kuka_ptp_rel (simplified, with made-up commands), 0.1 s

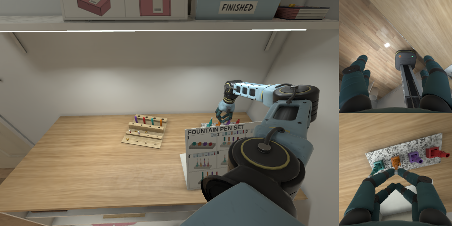R joints 74 97 -100 65 -77 67 -68, 282 -697 128, 0 0 -100, -83 -55 0, 2, tips 18 -7 131, 19 10 131, -19 6 130, -19 -5 130. L joints 116 42 -101 86 -71 99 -47, 509 213 387, 0 0 -100, 0 -100 0, 112, tips 19 66 131, 19 -66 131, -19 -66 131, -19 66 131. Torso joints 773. Base. Head -46 41. Camera 112 -62 681, 52 -54 -66, -72 -70 0

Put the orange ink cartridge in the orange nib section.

R: GRIP(3.1)
R: SET_thumb({thumb_x 0.0, thumb_y -2.9, thumb_z 0.7})
R: SET_index({index_x 0.0, index_y 3.3, index_z 0.7})
R: SET_middle({middle_x 0.0, middle_y 2.7, middle_z 0.6})
R: SET_ring({ring_x 0.0, ring_y -2.5, ring_z 0.7})
